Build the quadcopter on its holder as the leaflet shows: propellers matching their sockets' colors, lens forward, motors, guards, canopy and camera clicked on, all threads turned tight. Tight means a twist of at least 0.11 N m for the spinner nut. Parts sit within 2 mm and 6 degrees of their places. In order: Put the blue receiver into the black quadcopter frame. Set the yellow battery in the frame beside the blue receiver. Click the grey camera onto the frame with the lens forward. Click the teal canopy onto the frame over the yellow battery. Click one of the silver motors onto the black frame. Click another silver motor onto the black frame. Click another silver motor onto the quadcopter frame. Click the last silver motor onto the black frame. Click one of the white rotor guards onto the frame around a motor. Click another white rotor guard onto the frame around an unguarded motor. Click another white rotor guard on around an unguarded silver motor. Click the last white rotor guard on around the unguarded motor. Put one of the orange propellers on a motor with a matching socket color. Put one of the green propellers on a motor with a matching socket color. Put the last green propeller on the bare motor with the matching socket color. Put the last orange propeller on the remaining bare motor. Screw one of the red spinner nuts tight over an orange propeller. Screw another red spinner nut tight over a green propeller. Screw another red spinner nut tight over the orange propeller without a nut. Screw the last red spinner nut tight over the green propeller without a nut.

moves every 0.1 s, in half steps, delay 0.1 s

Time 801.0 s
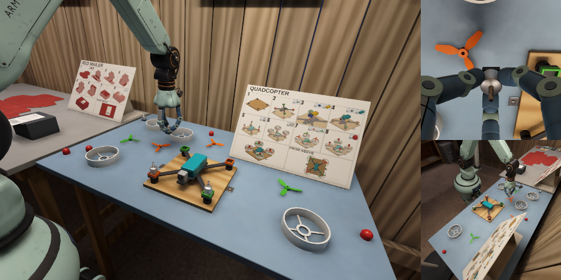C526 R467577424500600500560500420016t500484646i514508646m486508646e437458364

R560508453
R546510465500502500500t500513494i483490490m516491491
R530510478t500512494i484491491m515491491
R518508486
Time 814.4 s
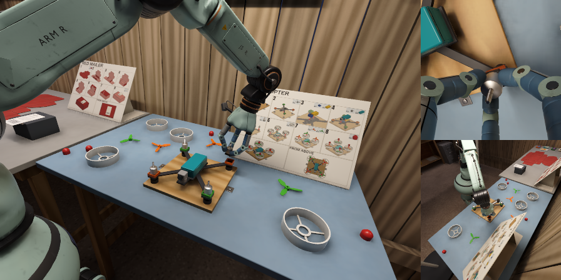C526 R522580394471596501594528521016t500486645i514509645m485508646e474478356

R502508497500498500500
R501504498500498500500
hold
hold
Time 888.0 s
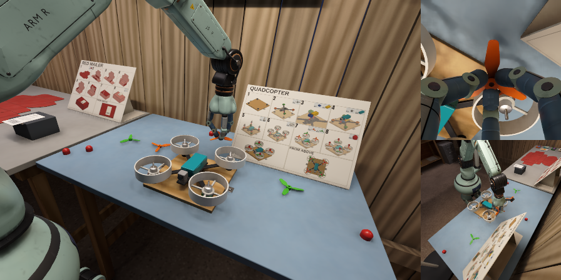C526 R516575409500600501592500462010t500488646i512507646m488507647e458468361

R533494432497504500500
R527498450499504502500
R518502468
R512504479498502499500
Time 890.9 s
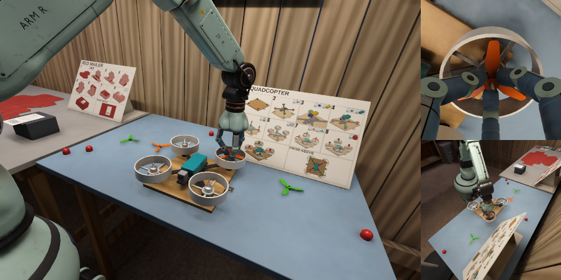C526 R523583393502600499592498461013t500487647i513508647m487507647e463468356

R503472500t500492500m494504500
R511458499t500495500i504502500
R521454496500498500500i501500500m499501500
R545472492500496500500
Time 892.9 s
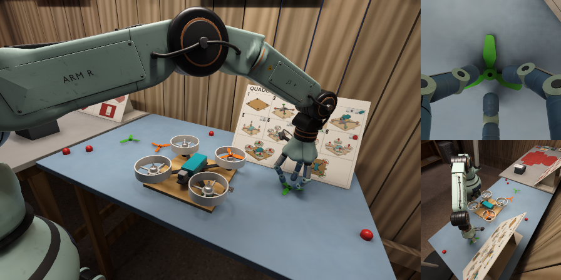C526 R570594373500600500598500479028t500478647i519511647m481511647e493502346

hold
R500510500
R498518499500498500500
R498522499
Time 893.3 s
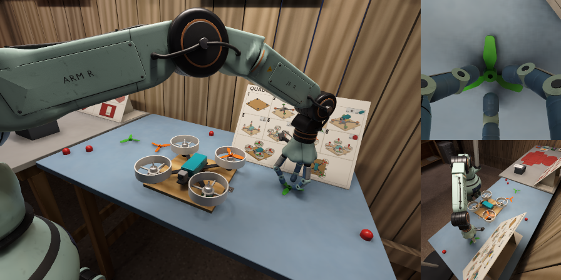C526 R570595373500600500598500479028t500478647i519511647m481511647e493502346

R501518498
R500512500
R500506500
hold
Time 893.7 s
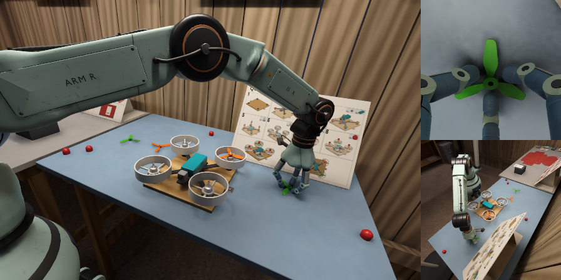C526 R570599373500600500598500480028t500478647i519511647m481511647e493504347

hold
Rt500505500i496498500m505497500
R500502500
Rt500505500i496498500m505497500
Rt500505500i495497500m505497500
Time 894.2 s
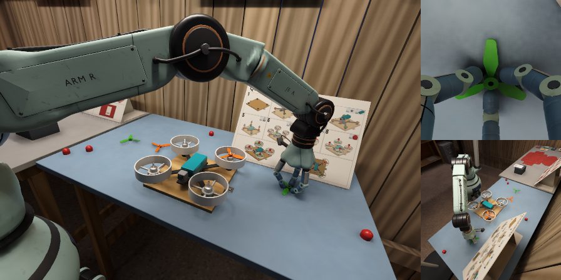C526 R570599373500600500598500480020t500482647i516509647m485509647e493504347

Rt500505500m505497500
Rt500505500i495497500m505497500
Rt500501499i498499499m502499499
Rt500504498i494497497m506497497
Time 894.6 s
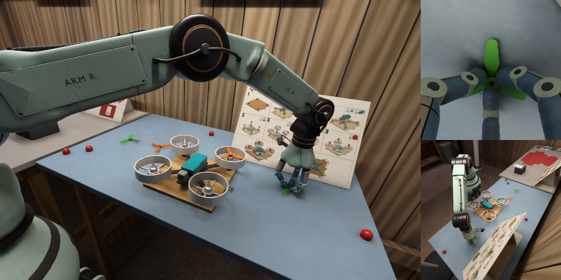C526 R570598373500600500598500480013t500486647i513507648m488507648e493504347

Rt500507496i490494494m510494494
Rt500509495i489493493m512493493
R500494500
R500480500t500508496i489494494m511494494
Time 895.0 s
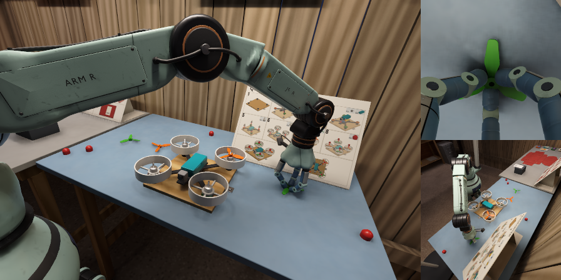C526 R570599373500600500598500480010t500487646i512507646m489506646e493504347

R496462499500502500500
R488446496
R470436489500504500500
R447434483500508500500
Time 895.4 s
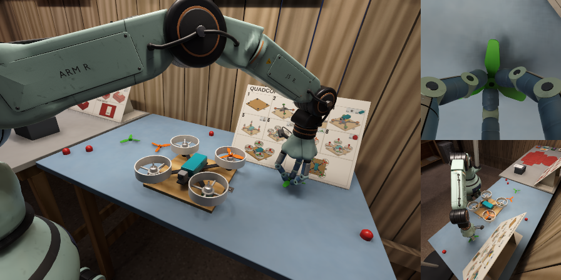C526 R568590373500600500598500478010t500487646i512507646m489506646e491498346

R426442477499508502500
R413456472499508502500
R407470470499510502500
R404480470499510502500
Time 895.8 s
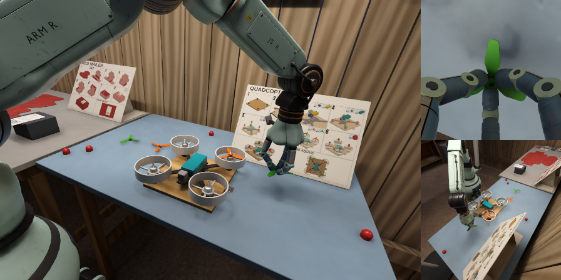C526 R552578367501600500596499472010t500487646i512507646m489506646e480476344

R403486471499508502500
R401490470499508502500
R402492469500508503500
R402494469500508503500
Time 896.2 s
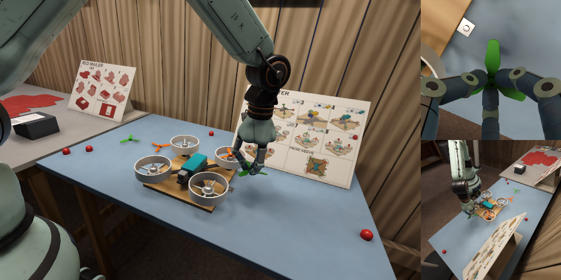C526 R530575361501600500594499466010t500487646i512507646m489506646e465460341

R411496470499508502500
R419498474499508502500
R432500479500506503500
R451502484500504503500
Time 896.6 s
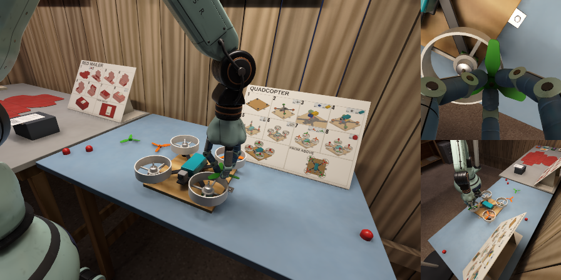C526 R511574355501600500592499460010t500487646i512507646m489506646e452451338

R467504490499504502500
R479504494
R487502497
R494502498m512495494
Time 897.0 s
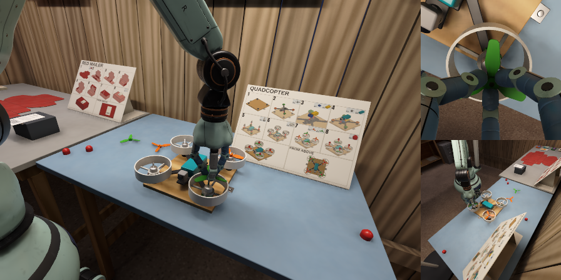C526 R505575353500600500591500458010t500487646i512507646m489506646e447448336

hold
hold
hold
R500504500500498500500
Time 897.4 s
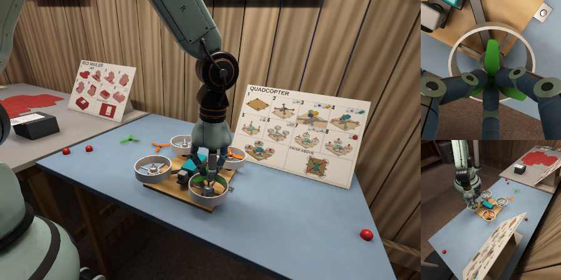C526 R504575352500600500591500458010t500487646i512507646m489507646e447448336

R500508500500496500500
R502506501498496499500
R500504500
R500506500
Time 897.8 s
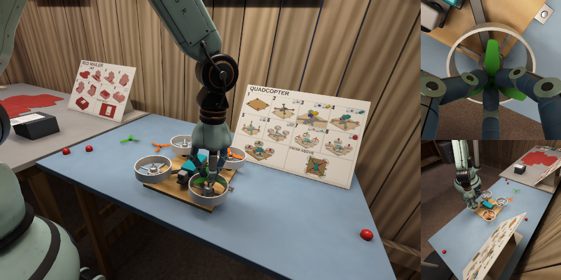C526 R504576353501600499592499461010t500487646i512507646m489507646e448448337

R500510500
R500514500
R500516500
R500516500
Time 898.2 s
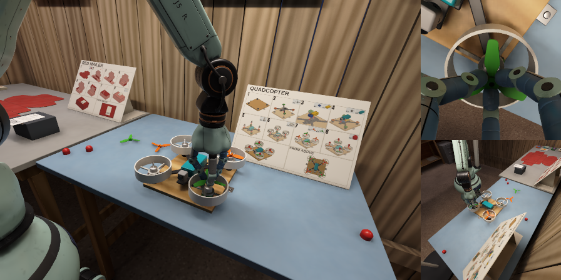C526 R504579352500600499592499460010t500487646i512507646m489507646e449449337

R500516500
R500514500
R500510500
hold
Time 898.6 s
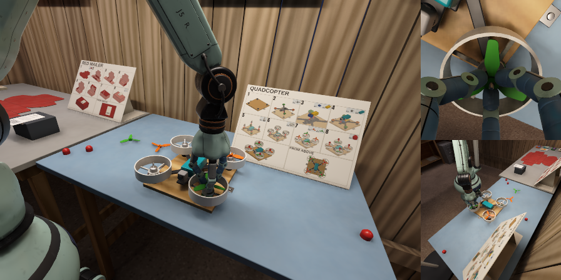C526 R504582352500600499592499460010t500487646i512507646m489507646e451451338

hold
R500500500
hold
Rt500505498i492495496m509496495
Rt500502500i497498499m503499499
R500502500t500499500i501501500m499501500
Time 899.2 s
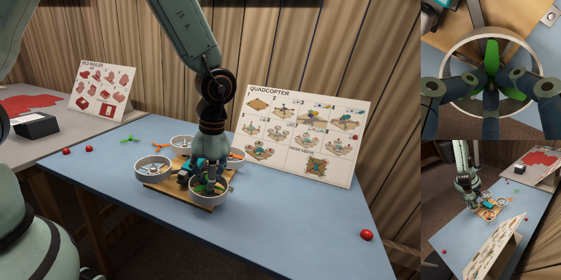C526 R504582352501600499592499460011t500487646i512507646m489507646e452451338

Rt500497500i503502500m497502500
R500496500t500495500i504503500m496502500
R500482500t500492500i506504500m493504500
R499468502t500495500m495503500
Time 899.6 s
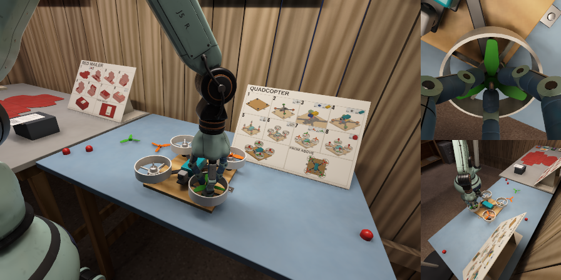C526 R504582352500600499592499460019t500482647i515509647m485509647e451451338

R487458513i503501500
R473454527500498500500
R452464548500496500500
R435478566502496501500
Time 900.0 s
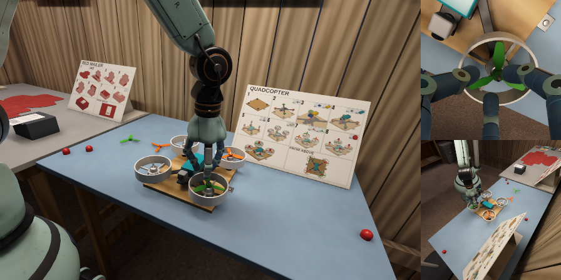C526 R500573357501600499592499461027t500479646i519511647m481511647e444447336

R428490578502496501500
R425498581502496501500
R424506580502496501500
R423510582502496501500
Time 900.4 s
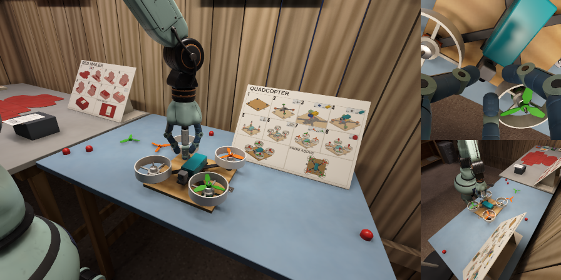C526 R484571374501600499593499464028t500479646i519511647m481511647e436445338

R423512582502496501500
R423514582502496501500
R424516583502496501500
R425516581500496503500
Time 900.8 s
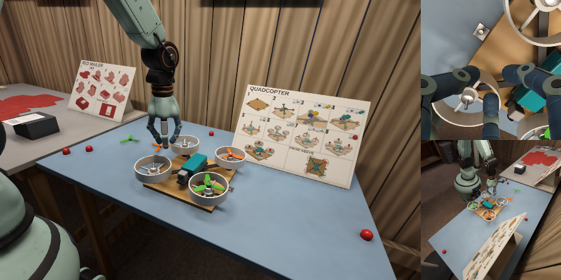C526 R467573391502600499594498467028t500479646i519511647m481511647e432446343

R423518582502494504500
R423520582
R424522580502496501500
R424522580502496501500
